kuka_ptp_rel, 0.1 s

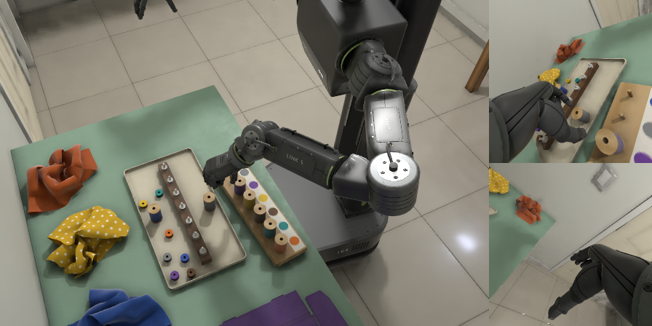R joints -18 127 22 119 91 -47 54, 494 -281 248, 0 0 -100, 100 0 0, 81, tips 13 -10 103, 18 89 104, 3 90 105, -11 90 102, -24 88 86. L joints 105 74 -115 131 57 -54 54, 453 239 102, -1 0 -100, -97 25 1, 30, tips 13 -10 104, 13 -68 106, 5 -37 62, -8 -34 53, -18 -33 49. Torso joints 608. Base. Camera 594 910 1065, -18 -58 -79, -96 29 0

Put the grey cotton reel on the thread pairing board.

R: PTP_REL {A1 0.06, A2 -0.03, A3 -0.04, A4 0.09, A5 -0.07, A6 -0.01, A7 0.07}
L: PTP_REL {A1 -0.77, A2 -1.10, A3 -1.14, A4 -0.69, A5 -3.03, A6 -0.07, A7 4.17}
L: GRIP(30.6)
